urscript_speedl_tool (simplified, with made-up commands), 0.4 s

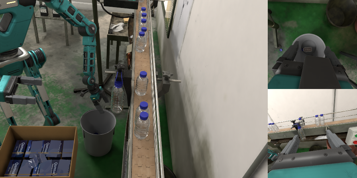R -303 629 697, 99 8 8, 8 0 -100, 94. L -81 1111 1133, 46 88 -10, -21 0 -98, 92. Camera 1535, 6 64 76, 100 -10 0

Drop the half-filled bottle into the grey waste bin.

right: speedl(in_tool([0.000, 0.000, 0.000, 0.00, 0.00, 0.00]), a=5)
right: rq_move(1)
left: speedl(in_tool([0.070, 0.000, -0.133, 0.00, 0.00, 0.00]), a=5)
left: rq_move(4)
